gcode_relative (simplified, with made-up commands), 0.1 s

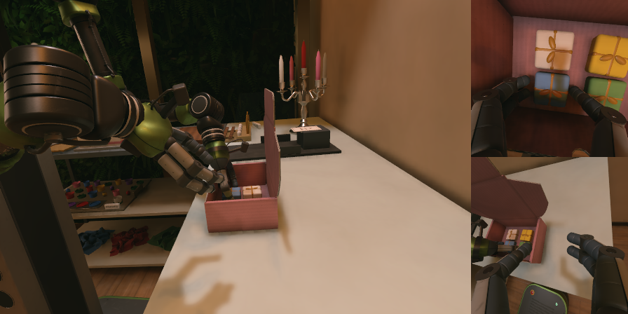R 557 -197 185, 60 39 -70, 32 -92 -23, 54, tips 0 -36 145, 12 35 146, -12 35 146. L 541 50 24, 19 11 -97, 14 -99 -8, 61, tips 0 40 145, 12 -38 147, -12 -38 147. Base. Camera 671 -584 331, -16 94 -31, 99 14 -8

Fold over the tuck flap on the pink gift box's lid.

T1 G91 G1 X4.9 Y-0.2 Z7.5 A-1.4 B-4.1 C2.8 S49.4
T1 M100 (thumb) 0.0 3.5 -0.5
T1 M100 (index) 0.0 -2.7 -0.5
T1 M100 (middle) 0.0 -3.3 -1.1
T2 G91 G1 X0.4 Y-0.2 Z6.6 A0.0 B0.0 C0.0 S61.4
